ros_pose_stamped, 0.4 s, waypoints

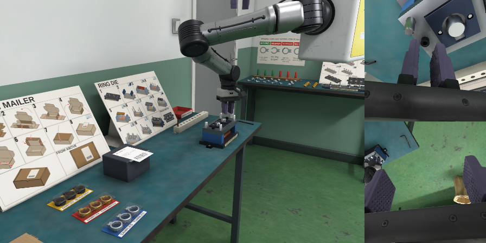R 598 -170 1394, 0 0 -100, 0 -100 0, 94. L 364 197 916, 0 0 -100, 45 89 0, 19. Base. Camera -418 1217 1271, 69 -65 -31, -68 -73 0
right_pose: {position: {x: 0.5978, y: -0.1698, z: 1.3935}, orientation: {x: 1.000, y: 0.000, z: 0.000, w: 0.000}}
right_gripper: {position: 0.0940}
left_pose: {position: {x: 0.3645, y: 0.1968, z: 0.9164}, orientation: {x: -0.233, y: -0.972, z: -0.001, w: 0.001}}
left_gripper: {position: 0.0186}
base: {forward: 0.0000, left: 0.0000, turn_left: 0.000}

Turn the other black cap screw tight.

left_pose: {position: {x: 0.3644, y: 0.1969, z: 0.9157}, orientation: {x: 0.236, y: -0.972, z: 0.000, w: 0.002}}
base: {forward: -0.0001, left: 0.0004, turn_left: 0.001}
